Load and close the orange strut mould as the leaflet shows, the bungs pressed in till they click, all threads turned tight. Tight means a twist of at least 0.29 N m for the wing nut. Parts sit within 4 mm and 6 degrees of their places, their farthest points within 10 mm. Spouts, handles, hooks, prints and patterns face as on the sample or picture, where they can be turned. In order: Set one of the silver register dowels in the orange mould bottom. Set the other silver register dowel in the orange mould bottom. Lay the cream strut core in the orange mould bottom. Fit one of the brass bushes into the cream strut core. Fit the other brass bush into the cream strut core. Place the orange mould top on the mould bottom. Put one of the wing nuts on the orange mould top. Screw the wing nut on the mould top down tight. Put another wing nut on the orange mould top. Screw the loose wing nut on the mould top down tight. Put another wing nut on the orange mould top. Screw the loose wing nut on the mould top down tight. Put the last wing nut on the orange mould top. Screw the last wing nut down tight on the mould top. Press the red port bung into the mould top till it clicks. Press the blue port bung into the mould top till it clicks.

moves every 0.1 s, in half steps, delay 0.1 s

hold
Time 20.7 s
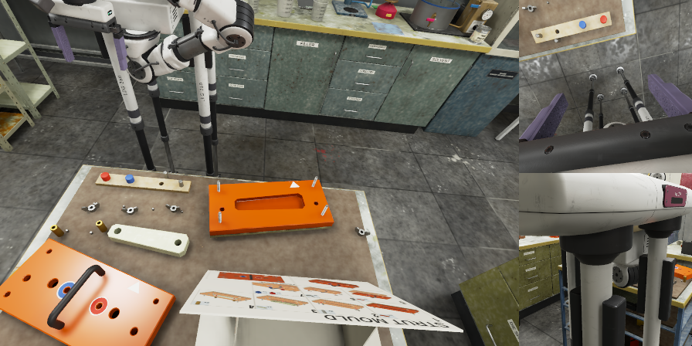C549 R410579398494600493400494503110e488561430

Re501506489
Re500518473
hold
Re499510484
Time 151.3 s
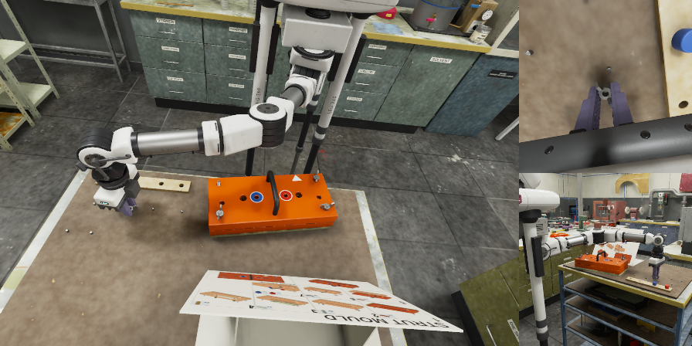C549 R426652344499600501513500599015e511594373

R562444515501496498500
R583444521501494498500
R597452526501494498500
R603456527500494500500
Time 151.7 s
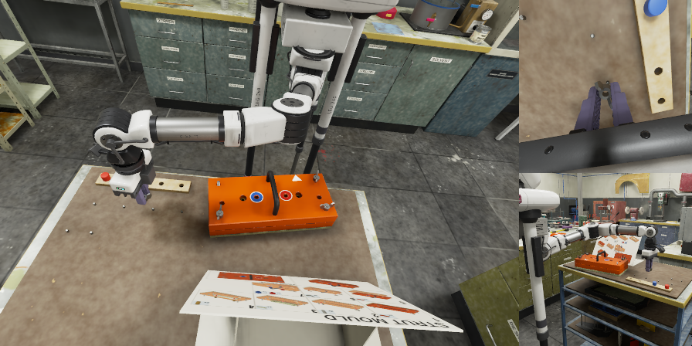C549 R439641348499600500510500600015e523587370

R605460528500492500500e609476492
R605464528503492499500e604480498
R605468528503492499500
R605470528503492499500
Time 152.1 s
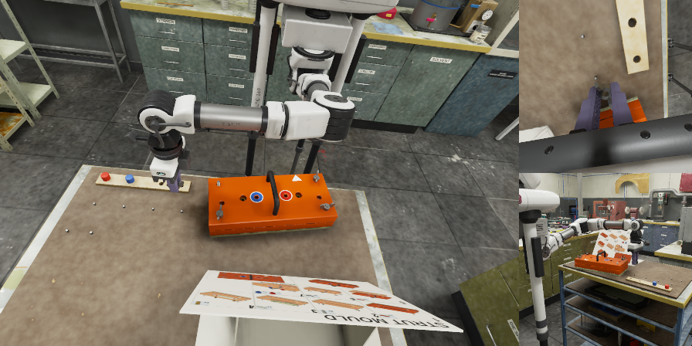C549 R459633353499600500505500600015e546581368

R602476528501492498500
R592486526
R572498520
R547512512502498501500
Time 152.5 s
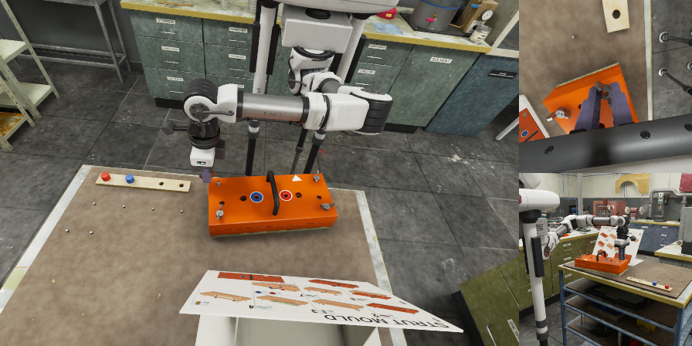C549 R479629358500600499501501600015e566577371

R524514505
R510510503
hold
R500500500
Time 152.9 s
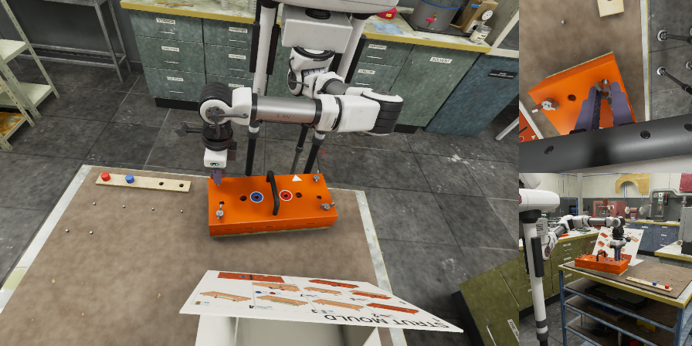C549 R483631360499600500500500600015e573578372

hold
R500502500
R500510500
R500520500
R498526499
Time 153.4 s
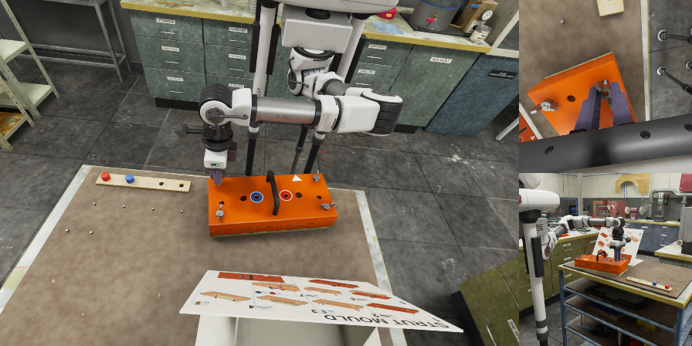C549 R483632359499600500500500600015e573578372

R498526499
R500516500
hold
hold
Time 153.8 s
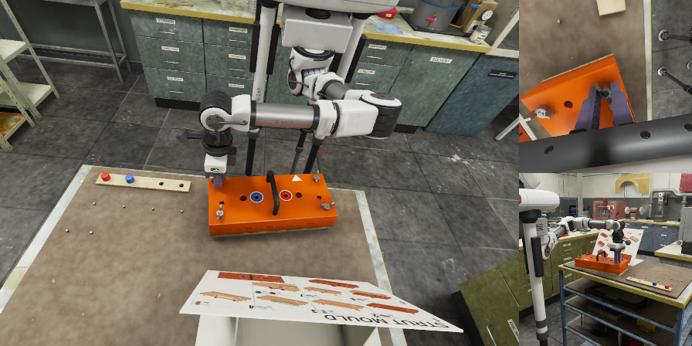C549 R483635359499600500500500600015e573580372

R501506498500540500500
R500506500500580500500
R500506500498604499500
R500506500498606499500
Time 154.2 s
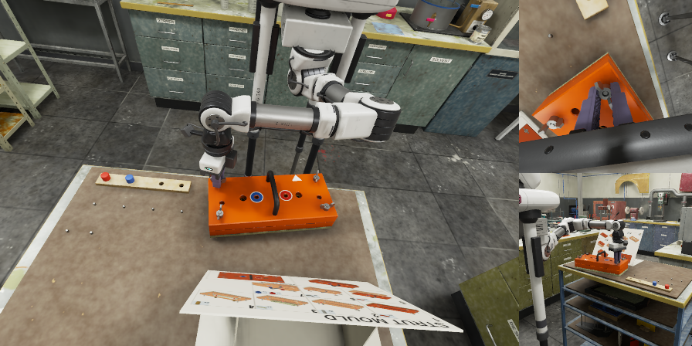C549 R483635359499600500533500594015e573582371

R500506500500606500500
R500506500500606500500
R500506500500606500500
R500506500498598499534
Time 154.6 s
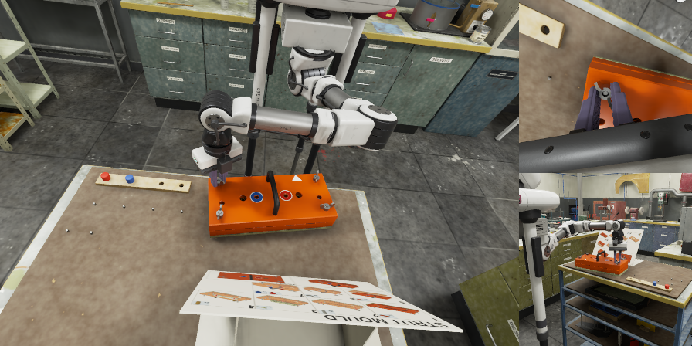C549 R483635359499600500587501549015e572587370

R500506500500566500500
hold
R500506500500506500500
hold
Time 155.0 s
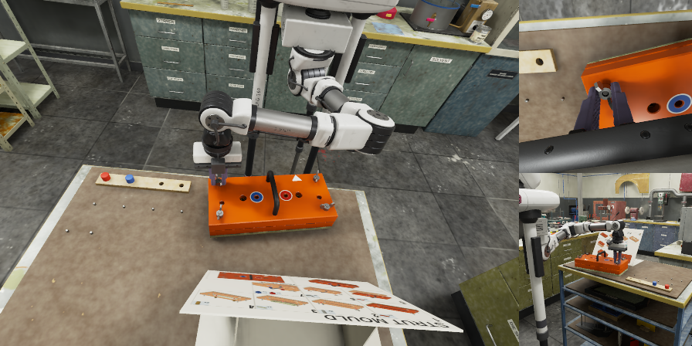C549 R483636359499600500599501513024e572590369

hold
hold
hold
R497498496
R486488479500496500500
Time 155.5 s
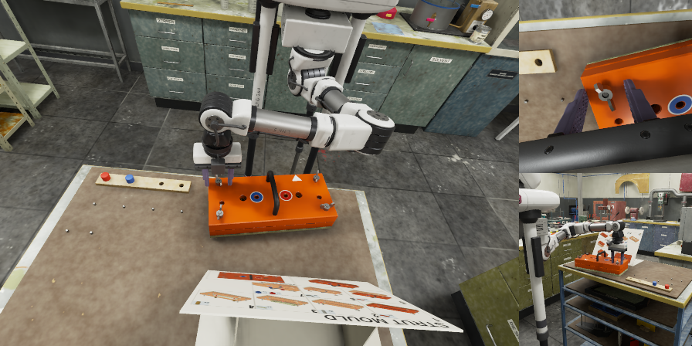C549 R483636359499600500599501513049e572590369

R474478462500492500500
R471480459500490500500
R473492469500490500500
R469498487500488500500
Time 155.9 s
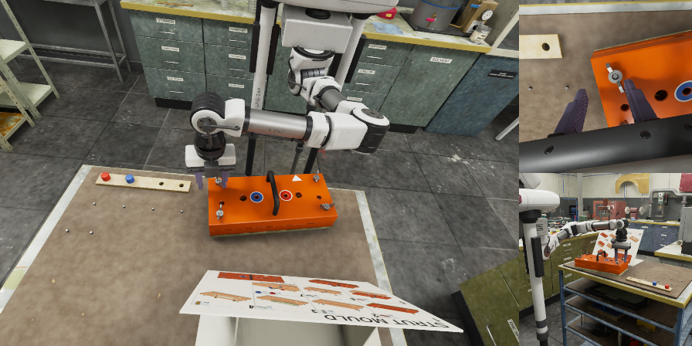C549 R479633354499600500599501517050e567588368

R464500500498488499500
R465500512497490501500
R472500520499490502500
R487500536500488500500
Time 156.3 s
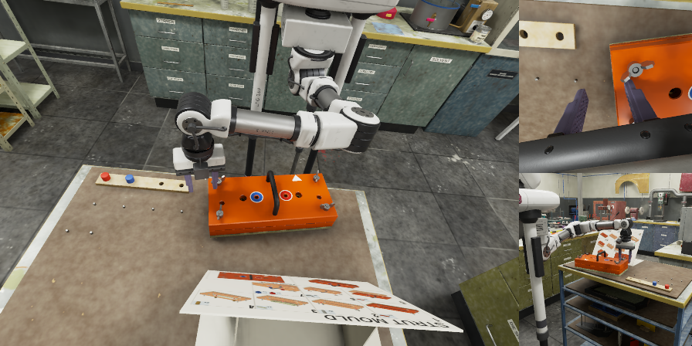C549 R473633353500600500597500525050e561587367

R498502548500488500500
R507500548500490500500
R519500534502490501500
R531500513502488501500
